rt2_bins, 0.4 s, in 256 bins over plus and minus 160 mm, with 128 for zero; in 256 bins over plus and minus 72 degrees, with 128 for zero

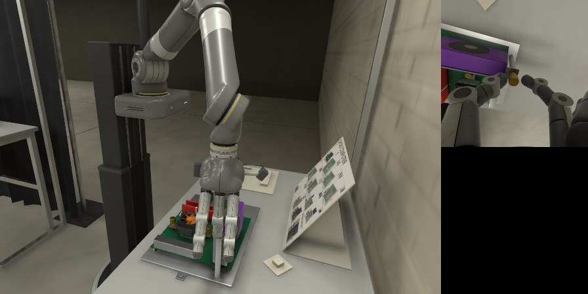R 510 -433 171, 1 -6 -100, 21 -98 6, 24, tips 0 -25 176, 30 125 157, 0 22 178, -30 125 157. Base. Camera 674 -950 566, -29 89 -34, 95 32 3

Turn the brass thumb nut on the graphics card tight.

0 129 128 128 129 128 216 215 128 128 128 128 128 128 128 128 128 128 128 128 128 128 128
